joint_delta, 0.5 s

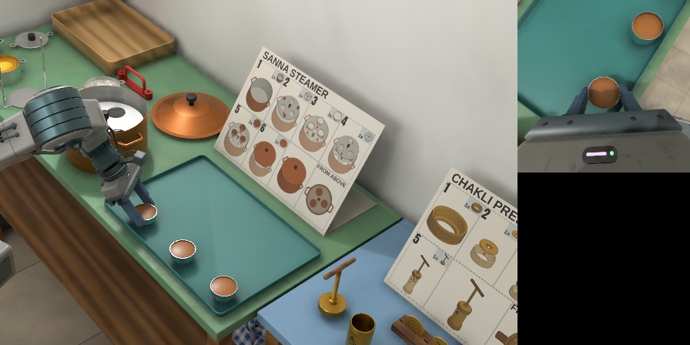R joints -108 -51 -121 129 -105 61 -48, 446 -267 36, 17 -50 -85, -95 -30 -1, 56. Torso joints 470. Camera -628 -1066 1271, 70 33 -64, 49 -87 8

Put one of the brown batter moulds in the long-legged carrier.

R554579581503587463385490
